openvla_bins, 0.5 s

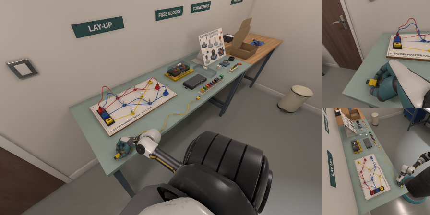R -221 246 689, -52 83 21, -66 -54 53, 8, tips 16 31 123, 16 63 124, 7 44 72, -10 40 63, -21 39 57. Base. Head -52 45. Camera 680, 0 -70 -71

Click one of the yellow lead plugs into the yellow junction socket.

128 129 129 128 128 128 54 126 117 130 127 137 130 128 128 130 128 128 131 127 128 131 128 128 128 128 128
